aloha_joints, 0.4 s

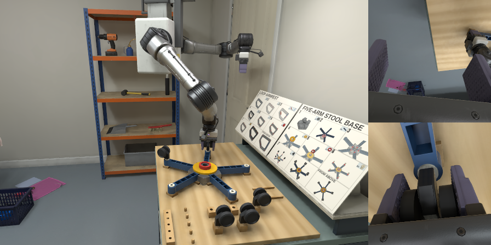R joints 51 31 -113 104 42 -64 1, 304 -120 898, 0 0 -100, -100 -3 0, 50. L joints 83 36 -77 112 89 -100 75, 470 129 1311, 0 0 -100, 0 -100 0, 94. Torso joints 598. Base. Camera 403 -1315 1406, -19 94 -29, 98 20 1
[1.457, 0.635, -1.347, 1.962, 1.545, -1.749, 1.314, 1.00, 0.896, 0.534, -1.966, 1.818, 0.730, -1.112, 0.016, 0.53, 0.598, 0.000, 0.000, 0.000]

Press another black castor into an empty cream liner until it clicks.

[1.460, 0.634, -1.345, 1.961, 1.549, -1.752, 1.314, 1.00, 0.903, 0.545, -1.962, 1.838, 0.731, -1.123, 0.018, 0.42, 0.597, 0.000, 0.000, 0.000]
